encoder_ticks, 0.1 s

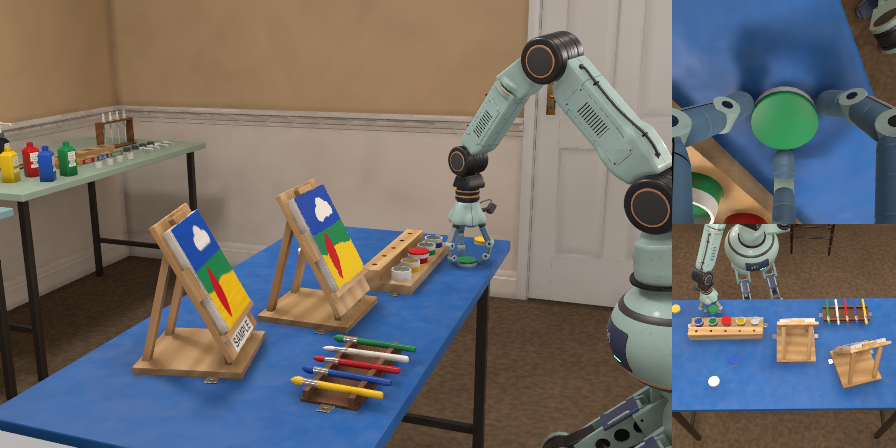R joints 40 28 107 11 38 -153, 340 -309 16, -1 0 -100, -25 97 0, 55, tips 0 -34 147, 31 18 147, -31 18 146. Torso joints 177. Base. Camera 427 1634 608, 12 -96 -25, -99 -12 -1
2503,2365,3266,2174,2475,307,55,0,-34,147,31,18,147,-31,18,146,177,0,0,2048

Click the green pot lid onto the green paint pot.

2503,2365,3266,2174,2476,307,34,0,-30,147,25,14,146,-25,14,146,177,0,0,2048
